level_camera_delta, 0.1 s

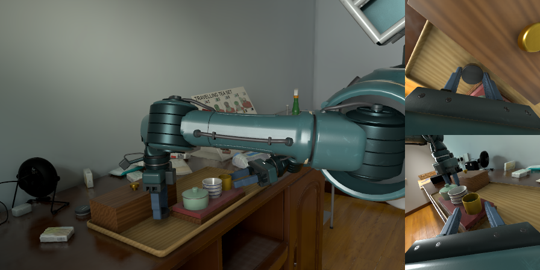R 81 385 1038, -95 18 -27, -27 0 96, 54. L -129 401 880, 0 100 0, 19 0 98, 47. Base. Camera 438, -1 22 97, 100 4 0

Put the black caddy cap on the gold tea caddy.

R485503496500500500500 L503461502500500500489
